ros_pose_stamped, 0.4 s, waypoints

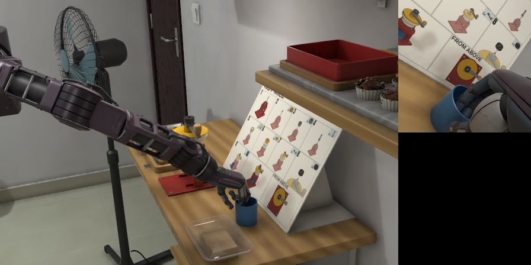R 601 -420 54, 17 -5 -98, 95 -25 17, 10, tips 13 25 104, 20 49 106, 5 47 105, -8 34 55, -18 33 50. Base. Camera 200 -1433 666, 28 89 -36, 95 -32 -6
pose: {position: {x: 0.6005, y: -0.4201, z: 0.0541}, orientation: {x: 0.788, y: 0.610, z: 0.052, w: 0.069}}
gripper: {position: 0.0103}
thumb: {thumb_x: 0.0126, thumb_y: 0.0251, thumb_z: 0.1044}
index: {index_x: 0.0198, index_y: 0.0489, index_z: 0.1057}
middle: {middle_x: 0.0055, middle_y: 0.0472, middle_z: 0.1054}
ring: {ring_x: -0.0082, ring_y: 0.0342, ring_z: 0.0553}
little: {little_x: -0.0180, little_y: 0.0326, little_z: 0.0501}
base: {forward: 0.0000, left: 0.0000, turn_left: 0.000}

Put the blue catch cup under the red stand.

pose: {position: {x: 0.6006, y: -0.4200, z: 0.0543}, orientation: {x: 0.788, y: 0.610, z: 0.052, w: 0.069}}
gripper: {position: 0.0000}
thumb: {thumb_x: 0.0127, thumb_y: 0.0319, thumb_z: 0.1044}
index: {index_x: 0.0199, index_y: 0.0419, index_z: 0.1054}
middle: {middle_x: 0.0055, middle_y: 0.0422, middle_z: 0.1053}
ring: {ring_x: -0.0081, ring_y: 0.0342, ring_z: 0.0548}
little: {little_x: -0.0181, little_y: 0.0327, little_z: 0.0504}
base: {forward: 0.0000, left: -0.0001, turn_left: 0.000}
